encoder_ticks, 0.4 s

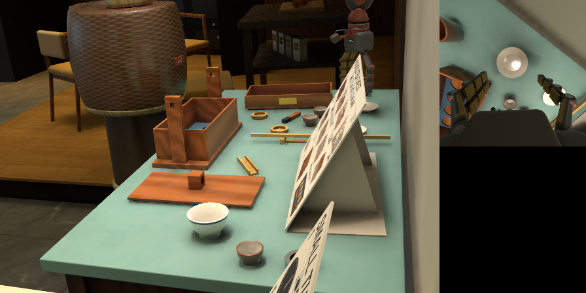R joints -12 67 18 52 0 43 -30, 764 163 867, -1 0 -100, 68 -74 0, 116. Torso joints 427. Base. Camera 1074 -1478 1313, -42 84 -35, 90 42 -9
1906,2812,2254,2634,2047,2540,1706,116,427,0,0,2048

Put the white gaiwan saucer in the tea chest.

1902,2892,2212,2550,2052,2580,1733,116,427,0,0,2048
